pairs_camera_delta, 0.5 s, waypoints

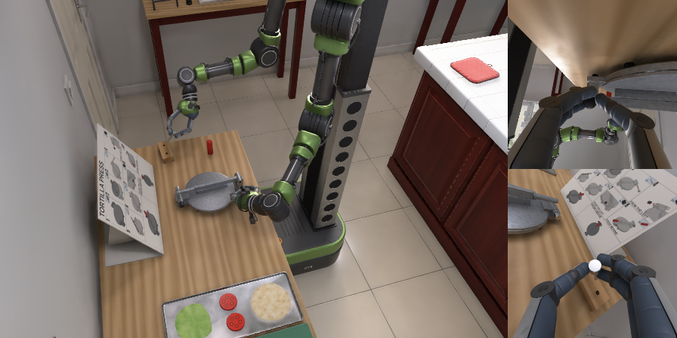R -315 -143 1665, -44 87 -22, -81 -49 -31, 7, tips 0 -11 145, 12 15 147, -12 12 146. L -39 83 1534, -17 -22 96, -98 14 -14, 4, tips 0 12 145, 12 -3 144, -12 -16 146. Base. Camera 2133, 2 -67 -74

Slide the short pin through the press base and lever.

R: position x=+47 y=+14 z=-11 rotation rx=+9.3 ry=-35.4 rz=+2.7 grip=-7 thumb thumb_x=+0 thumb_y=+15 thumb_z=-7 index index_x=+0 index_y=-14 index_z=-5 middle middle_x=+0 middle_y=-12 middle_z=-5 | L: position x=+0 y=+0 z=+0 rotation rx=-0.3 ry=+0.0 rz=+0.2 grip=-4 thumb thumb_x=+0 thumb_y=-5 thumb_z=-2 index index_x=+0 index_y=+0 index_z=+0 middle middle_x=+0 middle_y=+9 middle_z=-4 | base forward=+0 left=+0 turn_left=+0.0
